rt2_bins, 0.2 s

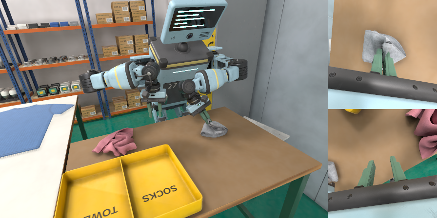R 416 -284 942, 0 0 -100, -41 -91 0, 35. L 482 -31 875, 31 42 -85, 1 -90 -44, 4. Base. Camera 1155 -485 1333, -86 29 -43, 34 94 -6

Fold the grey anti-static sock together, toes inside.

0 127 124 129 130 127 126 175 128 117 115 149 120 126 255 128 128 128
